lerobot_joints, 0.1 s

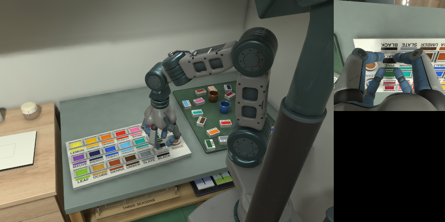R joints 14 -57 0 125 0 55 0, 434 157 69, 0 0 -100, 73 68 0, 38, tips 0 -30 157, 27 0 156, 0 27 156, -27 0 156. Torso joints 529. Base. Camera -250 427 774, 72 -31 -62, -39 -92 0
{"j1.pos": 14.3, "j2.pos": -57.1, "j3.pos": -0.4, "j4.pos": 124.9, "j5.pos": -0.2, "j6.pos": 55.4, "j7.pos": -0.2, "grip.pos": 23, "thumb_x.pos": 0.0, "thumb_y.pos": -29.8, "thumb_z.pos": 156.7, "index_x.pos": 26.6, "index_y.pos": 0.0, "index_z.pos": 156.1, "middle_x.pos": 0.0, "middle_y.pos": 26.9, "middle_z.pos": 156.1, "ring_x.pos": -26.9, "ring_y.pos": 0.0, "ring_z.pos": 156.3, "t1.pos": 528.9, "forward.pos": 0.0, "left.pos": 0.0, "turn_left.pos": 0.0}

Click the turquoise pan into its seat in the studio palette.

{"j1.pos": 14.3, "j2.pos": -57.1, "j3.pos": -0.5, "j4.pos": 125.0, "j5.pos": -0.2, "j6.pos": 55.4, "j7.pos": -0.2, "grip.pos": 33, "thumb_x.pos": 0.0, "thumb_y.pos": -36.1, "thumb_z.pos": 157.4, "index_x.pos": 35.9, "index_y.pos": 0.0, "index_z.pos": 157.1, "middle_x.pos": 0.0, "middle_y.pos": 35.9, "middle_z.pos": 157.1, "ring_x.pos": -36.2, "ring_y.pos": 0.0, "ring_z.pos": 157.2, "t1.pos": 528.9, "forward.pos": 0.1, "left.pos": 0.0, "turn_left.pos": 0.0}
